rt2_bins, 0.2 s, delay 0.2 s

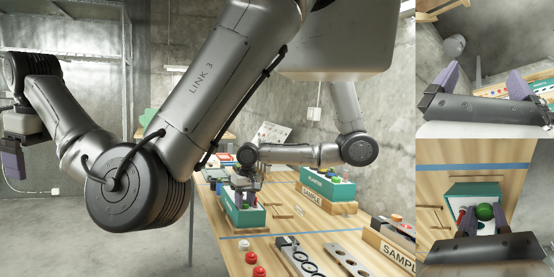R 213 -214 972, 0 1 -100, 72 70 0, 33. L 495 294 1194, 8 -7 -99, 10 -99 7, 94. Base. Camera -4 612 1345, 40 -90 -18, -91 -41 4

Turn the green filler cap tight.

0 127 128 128 127 129 127 255 128 128 128 128 128 128 0 128 128 128
